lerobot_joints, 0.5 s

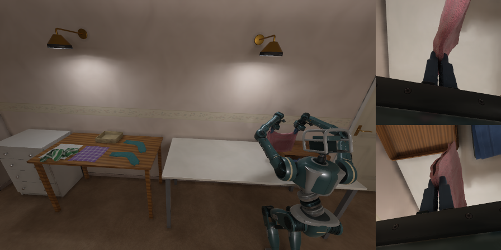R joints 133 22 -103 72 -67 94 -42, 523 -114 1127, 30 0 -95, -95 -1 -30, 5. L joints 122 23 -85 72 100 -104 -39, 525 122 1122, 29 0 -96, -96 -1 -29, 5. Torso joints 260. Base. Camera -930 937 1790, 92 3 -40, 4 -100 3
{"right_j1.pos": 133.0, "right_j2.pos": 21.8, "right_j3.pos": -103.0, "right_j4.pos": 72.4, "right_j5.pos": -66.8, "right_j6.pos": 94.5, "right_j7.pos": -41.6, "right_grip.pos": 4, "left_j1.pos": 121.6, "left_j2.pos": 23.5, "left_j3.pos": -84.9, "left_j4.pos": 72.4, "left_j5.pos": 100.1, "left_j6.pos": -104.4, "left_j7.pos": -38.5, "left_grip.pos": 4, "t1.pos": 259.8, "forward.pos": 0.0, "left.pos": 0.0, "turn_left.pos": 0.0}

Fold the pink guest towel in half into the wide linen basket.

{"right_j1.pos": 133.1, "right_j2.pos": 21.9, "right_j3.pos": -103.0, "right_j4.pos": 72.7, "right_j5.pos": -66.9, "right_j6.pos": 94.4, "right_j7.pos": -41.4, "right_grip.pos": 0, "left_j1.pos": 121.7, "left_j2.pos": 23.6, "left_j3.pos": -84.9, "left_j4.pos": 72.8, "left_j5.pos": 100.0, "left_j6.pos": -104.3, "left_j7.pos": -38.4, "left_grip.pos": 0, "t1.pos": 259.8, "forward.pos": 18.2, "left.pos": -76.0, "turn_left.pos": 0.0}
